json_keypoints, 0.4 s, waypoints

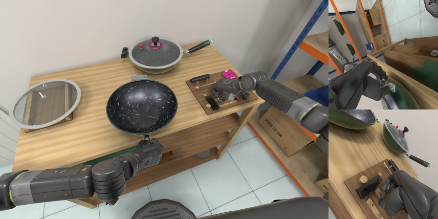R 554 -374 27, 9 -9 -99, 86 50 3, 0, tips 17 36 105, 19 53 107, 6 43 69, -10 41 61, -22 40 55. L 336 0 90, 87 -1 -49, 19 93 31, 18, tips 16 -28 125, 24 -60 125, 4 -63 125, -10 -43 56, -22 -42 51. Base. Head -10 52. Camera 66 -15 631, 60 -11 -79, -17 -98 0
{"right": {"points": [543.2, -363.0, 146.5, 545.2, -378.8, 27.1, 562.5, -368.8, 27.7], "thumb": [17.3, 36.4, 105.4], "index": [19.0, 53.1, 107.4], "middle": [6.2, 43.4, 68.5], "ring": [-9.7, 40.9, 60.7], "little": [-21.6, 40.1, 55.3]}, "left": {"points": [230.7, 2.1, 148.2, 339.1, 18.1, 95.7, 332.0, -17.3, 84.0], "thumb": [16.1, -28.1, 124.5], "index": [24.2, -59.6, 125.3], "middle": [4.0, -62.6, 125.3], "ring": [-10.0, -43.0, 55.5], "little": [-21.9, -41.7, 50.6]}, "base": [0.0, 0.0, 0.000], "head": [-0.174, 0.909]}

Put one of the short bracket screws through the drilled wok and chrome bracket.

{"right": {"points": [543.5, -363.2, 169.1, 545.4, -379.1, 49.8, 563.0, -368.9, 50.4], "thumb": [17.5, 37.1, 105.5], "index": [19.0, 51.5, 106.4], "middle": [6.0, 43.3, 69.2], "ring": [-9.8, 41.1, 61.1], "little": [-21.4, 40.1, 55.3]}, "left": {"points": [230.8, 2.2, 148.3, 337.8, 11.2, 93.4, 333.4, -10.5, 86.3], "thumb": [14.1, -50.1, 116.5], "index": [23.2, -54.6, 123.3], "middle": [4.8, -45.7, 117.2], "ring": [-10.2, -43.3, 56.0], "little": [-21.5, -41.7, 50.7]}, "base": [0.0, 0.1, 0.000]}
